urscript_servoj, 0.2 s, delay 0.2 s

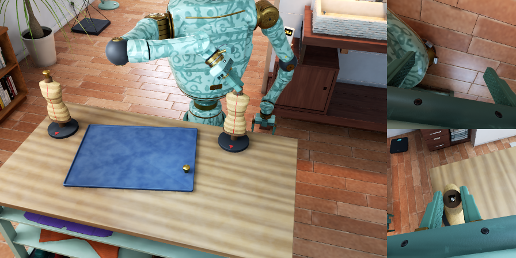R joints 108 40 -92 133 -134 64 30, 426 -11 1120, 46 58 -68, 82 -57 7, 27. L joints 7 37 -103 54 -18 -21 100, 12 359 462, 0 0 -100, 47 88 0, 110. Torso joints 338. Base. Camera 1453 -477 1862, -73 21 -65, 27 96 0
servoj([1.8783, 0.7007, -1.5997, 2.3250, -2.3419, 1.1228, 0.5309]) # right
rq_move(191) # right
servoj([0.1297, 0.6494, -1.8017, 0.9362, -0.3176, -0.3717, 1.7490]) # left
rq_move(0) # left
set_torso([0.338])
set_base([0.000, 0.000, 0.0000])

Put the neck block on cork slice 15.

servoj([1.8604, 0.7011, -1.6137, 2.3309, -2.3753, 1.1164, 0.5445]) # right
rq_move(204) # right
servoj([0.1328, 0.6562, -1.8050, 0.9504, -0.3096, -0.3798, 1.7465]) # left
set_torso([0.336])
set_base([0.000, 0.000, -0.0001])
